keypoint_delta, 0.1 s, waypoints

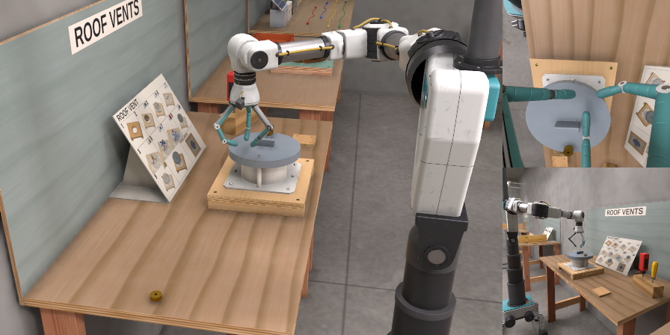R -16 682 1525, 0 100 1, -79 -1 62, 42, tips 0 -27 168, 24 13 168, -24 14 168. Base. Camera 850, 0 43 90, 100 0 0

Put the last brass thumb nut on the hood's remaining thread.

R450514389508499541491500454t500500500i500500500m500500500 B500499500
